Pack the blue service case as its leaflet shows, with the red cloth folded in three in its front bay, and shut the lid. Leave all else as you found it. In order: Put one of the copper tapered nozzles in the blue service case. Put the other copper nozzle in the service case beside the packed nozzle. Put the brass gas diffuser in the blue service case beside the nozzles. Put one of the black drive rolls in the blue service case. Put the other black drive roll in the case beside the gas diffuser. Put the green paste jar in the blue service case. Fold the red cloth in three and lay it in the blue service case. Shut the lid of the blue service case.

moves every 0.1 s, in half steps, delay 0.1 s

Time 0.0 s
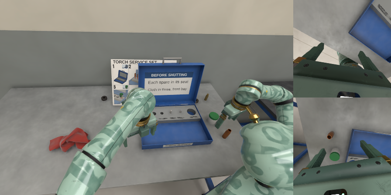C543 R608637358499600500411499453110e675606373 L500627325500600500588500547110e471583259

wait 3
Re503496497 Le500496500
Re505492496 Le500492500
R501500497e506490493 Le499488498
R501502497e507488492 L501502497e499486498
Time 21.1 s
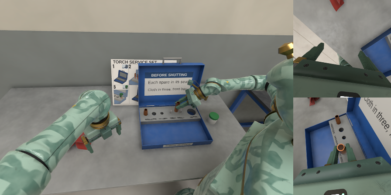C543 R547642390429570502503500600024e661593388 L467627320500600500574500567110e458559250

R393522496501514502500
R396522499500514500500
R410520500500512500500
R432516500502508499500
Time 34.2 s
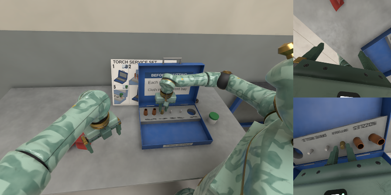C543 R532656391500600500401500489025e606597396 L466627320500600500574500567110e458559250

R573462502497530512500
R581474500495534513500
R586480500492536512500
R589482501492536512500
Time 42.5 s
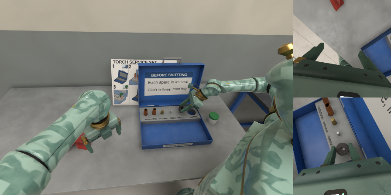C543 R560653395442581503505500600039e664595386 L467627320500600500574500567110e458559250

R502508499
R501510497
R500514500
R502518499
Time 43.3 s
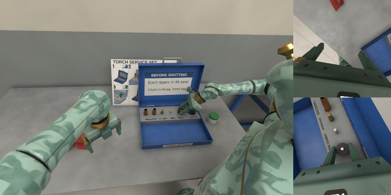C543 R560659396442581503506500600039e663598386 L467627320500600500574500567110e458559250

hold
hold
R502506499500500500510
R502506499500500500508
hold
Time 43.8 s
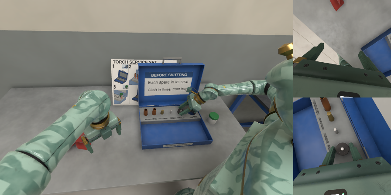C543 R560660395441581503506500600049e663598386 L467627320500600500574500567110e458559250

hold
R500482500
R500456500
R504446500505492496500
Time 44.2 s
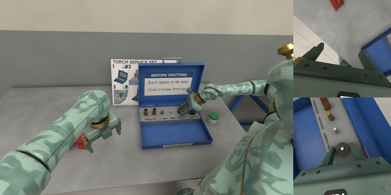C543 R560659396441581503506500600047e663598386 L467627320500600500574500567110e458559250

R511458499512480488500
R513472499516474486500
R513476500517470485500
R515478500517470484500
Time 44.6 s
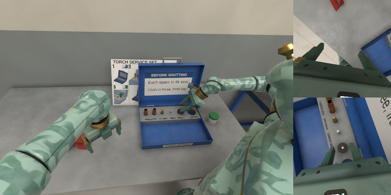C543 R562650395446584503494493600047e663594387 L466627320500600500574500567110e458559250

R515478500517470484500
R515480500515470484500
R515478500515468484500
R513478500513468485500
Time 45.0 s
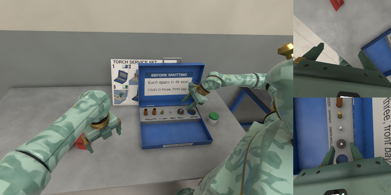C543 R565646396455589502471483594047e662592388 L466627320500600500574500567110e458559250

R513478500513468485500
R515478500512468483500
R515478500510468484500
R515478500510468484500
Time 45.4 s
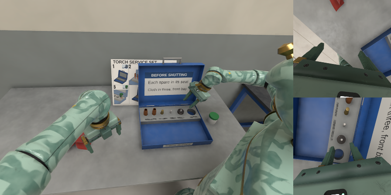C543 R568641395465594502448479583047e660590390 L467627320500600500574500567110e458559250

R515478500510468484500
R515476500508466483500
R515478500506466484500
R513478500506466484500
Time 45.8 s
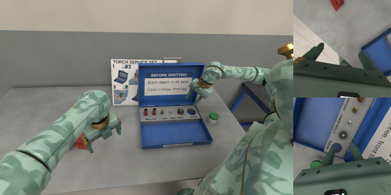C543 R571637395474597502430480568047e657588391 L467627320500600500574500567110e458559250

R515476500506466484500
R515476500504468485500
R515476500504466485500
R516478501504466485500
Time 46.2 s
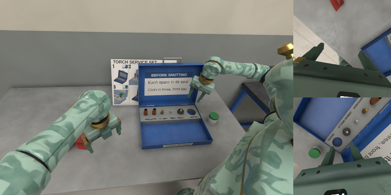C543 R574632395486599500412488545047e654585393 L466627320500600500574500567110e458559250

R516478501502466486500
R513480500500470487500
R511482499500474487500
R508488498500482491500
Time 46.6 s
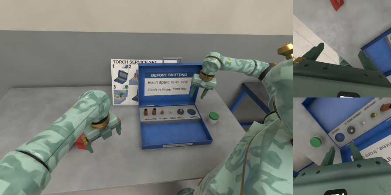C543 R577627396496600500403496522047e652582394 L467627320500600500574500567110e458559250

hold
R502498499
hold
hold
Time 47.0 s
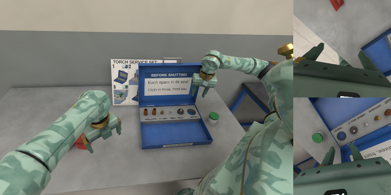C543 R578626396500600500401500515047e650581395 L467627320500600500574500567110e458559250

B500501498
B501505490
B502511479
B503516468
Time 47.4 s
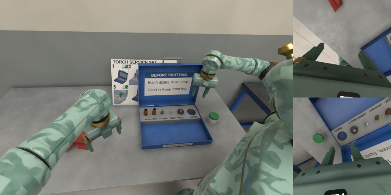C543 R580626395500600500401500517047e651581394 L467626322500600500575500566110e457559251

B504521457
B505527447
B506531438
R499498498 B507535431
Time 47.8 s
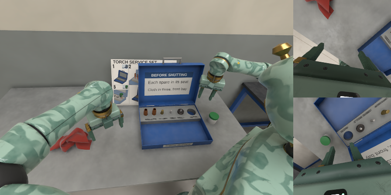C543 R588626391500600500404500529047e658581382 L467627333500600500583500555110e448559262

B507537426
B508539421
B509541417
B509541418
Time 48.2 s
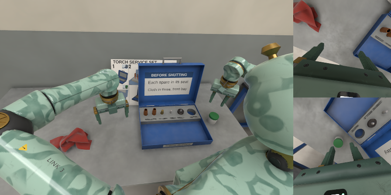C543 R601626381500600500413500550047e667581357 L470626351500600500593500536110e437559285

B509541418
B508539422
B507538425
B507535430
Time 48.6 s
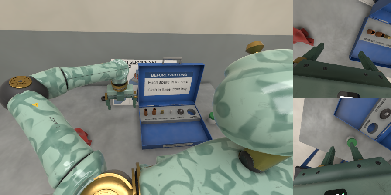C543 R612626367500600500427500569047e671581329 L477627369500600500599500513110e430559313

B506531438
B505527446
B504523455
B503517466
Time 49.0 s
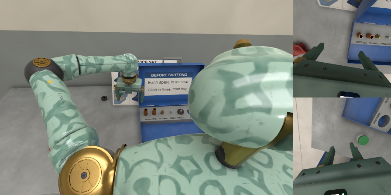C543 R617626357500600500439500579047e669581306 L485627380500600500600500497110e430559336

B502511477
B501506488
hold
hold
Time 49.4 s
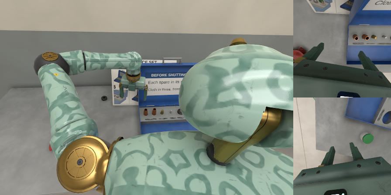C543 R620626352500600500445500584047e667581298 L489627385500600500599500490110e431559345

hold
hold
R494514520500490500500 L480512514504506498500
R488532541500480500500 L456524529508512494460
R482546561500470500500 L433536542512516492460
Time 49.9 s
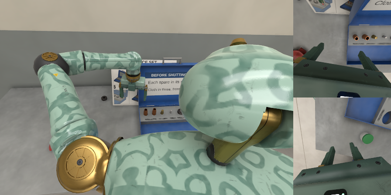C543 R619627353500600500443500582047e667581299 L488627386500600501599500488110e430560344

R480554571500464500531 L417538545512518492473
R479558578502462499500 L410538544514518492500
R479560580502460499500 L406536541514518492500
R479558578502460499500 L407536538515518493500
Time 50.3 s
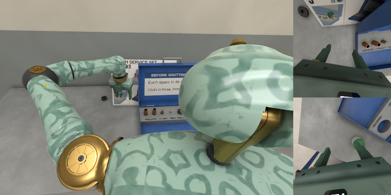C543 R616636366500600499427500569078e660585311 L474634394506600507597496477069e420569338

R480554575502462499500 L407536538515518495500
R483548565502468499500 L406536541515518495500
R488536550502476499500 L409536542515518495500
R494522529502486499500 L411540545517520494500
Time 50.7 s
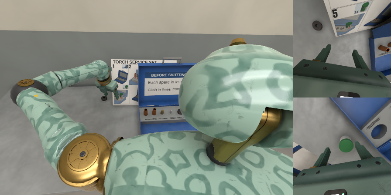C543 R612648382500600499411501547078e651589322 L455642402512598516593494464069e413577331

L420542552517520494500e501524497
L434548563520522495500e516530521
L455552574522522496500e531538534
R500500500 L479550569521518497500e538542540
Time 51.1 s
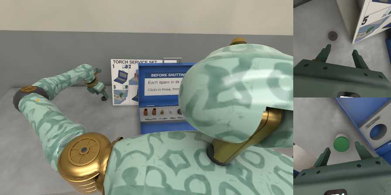C543 R610652387501600500408501539078e648590325 L436652414521594525585495448069e413583331

L498538558516514497500e539536537
L506522532510508498500e526522523
L506506513
hold
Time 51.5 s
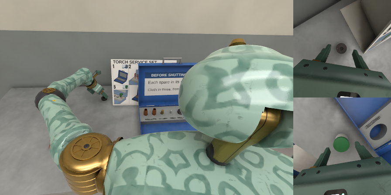C543 R610652387501600500408501539078e648590325 L433661426526591532579499439069e420590338

hold
hold
hold
L502496499
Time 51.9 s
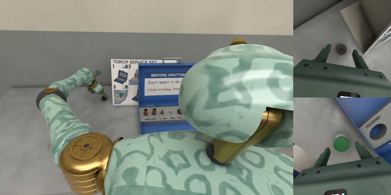C543 R610652387501600500408501539078e648590325 L433661426526591533579500439069e420590338

L503496501
hold
hold
hold
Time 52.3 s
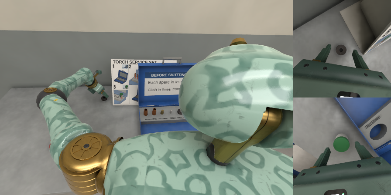C543 R610652387501600500408501539078e648590325 L434660426526591533579500439069e421590339

L502518499
L502536499
L501544502
L501540502
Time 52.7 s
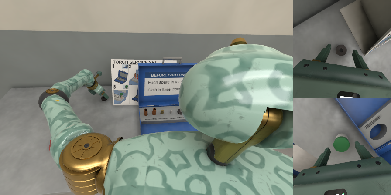C543 R610652387501600500408501539078e648590325 L434664426526591533579500439069e422592339

L500526500
L500510500
hold
L499500498500500500465
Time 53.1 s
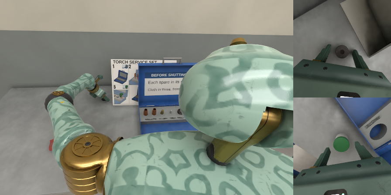C543 R610652387501600500408501539078e648590325 L434670427526591533579500439069e424596341

hold
hold
hold
L502500499
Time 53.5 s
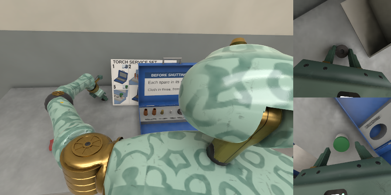C543 R610652387501600500408501539078e648590325 L434670427526591533579500439039e424596340

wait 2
L502476490
L505454478500502500500
L511446447
L523458417500506500500
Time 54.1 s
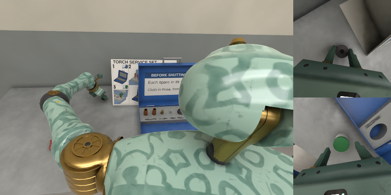C543 R610652387501600500408501539078e648590325 L434666425526591533579500439039e420593338

L542462408
L560460415499506498500
L576460430499506498500e474472463
L588462442499506498500
